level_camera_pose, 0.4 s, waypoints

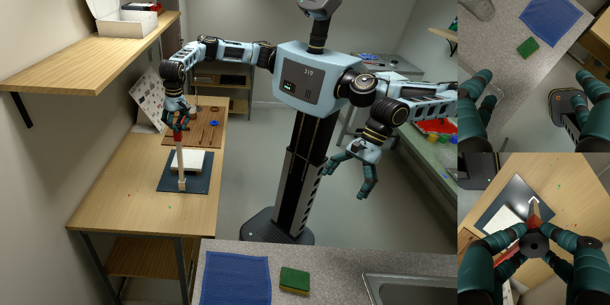R -180 543 873, 0 100 0, -74 0 -68, 13, tips 19 -15 130, 19 15 130, -19 15 130, -19 -12 130. L 353 512 549, -34 91 -26, -60 0 80, 99, tips 19 58 131, 19 -57 131, -19 -58 131, -19 58 131. Base. Camera 886, 2 60 80, 100 -4 0
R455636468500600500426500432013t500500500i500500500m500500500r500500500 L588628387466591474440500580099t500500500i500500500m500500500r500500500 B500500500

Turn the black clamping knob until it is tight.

R455636468499600499402500519000t499513494i500479490m500479490r500519490 L588628387467591475440500580100r500501500
